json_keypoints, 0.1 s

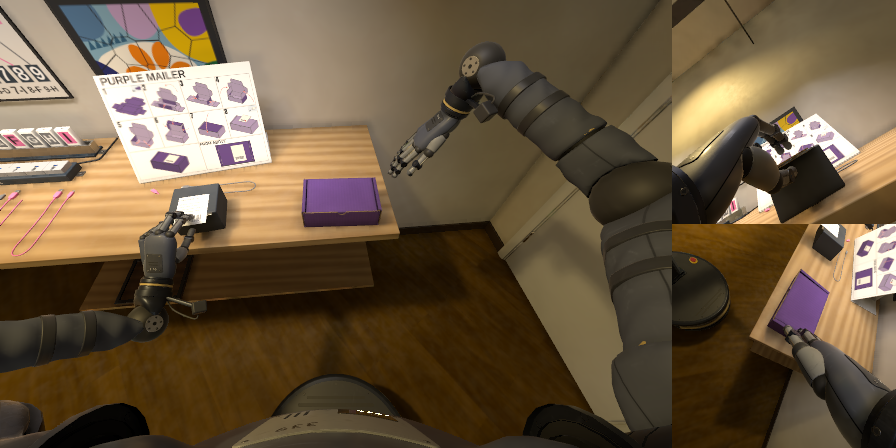R 613 -243 957, -3 -41 -91, 7 91 -41, 29, tips 55 104 74, 27 143 96, 5 153 102, -18 145 98, -40 123 85. L 497 358 877, 95 -4 -31, -31 1 -95, 26, tips 15 -26 124, 23 -67 126, 6 -67 126, -10 -40 66, -22 -39 60. Base. Head 0 52. Camera 125 0 1360, 62 0 -79, 0 -100 0
{"right": {"points": [616.5, -194.5, 1066.6, 611.4, -265.7, 967.1, 614.6, -220.9, 947.1], "thumb": [55.5, 104.0, 74.2], "index": [27.1, 143.1, 96.3], "middle": [4.6, 153.2, 101.6], "ring": [-17.7, 144.6, 97.7], "little": [-39.6, 123.0, 85.3]}, "left": {"points": [382.8, 362.5, 913.9, 489.8, 358.4, 855.2, 503.9, 357.9, 898.8], "thumb": [14.8, -26.2, 124.2], "index": [23.5, -67.0, 125.7], "middle": [6.2, -67.2, 125.6], "ring": [-9.8, -40.2, 66.1], "little": [-21.6, -39.1, 59.7]}, "base": [0.0, 0.0, 0.000], "head": [0.001, 0.908]}

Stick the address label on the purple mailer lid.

{"right": {"points": [616.5, -194.6, 1066.6, 611.4, -265.9, 967.1, 614.6, -221.0, 947.0], "thumb": [55.5, 103.9, 74.2], "middle": [4.8, 153.9, 101.4], "little": [-39.5, 122.5, 84.7]}, "left": {"points": [390.1, 364.4, 913.8, 497.1, 360.4, 854.8, 511.3, 360.0, 898.7], "thumb": [14.9, -26.0, 124.3], "index": [23.7, -67.4, 125.5], "middle": [6.2, -67.3, 125.6], "ring": [-9.9, -40.3, 65.9], "little": [-21.4, -39.1, 59.7]}, "base": [-0.1, 0.0, 0.000], "head": [-0.001, 0.908]}
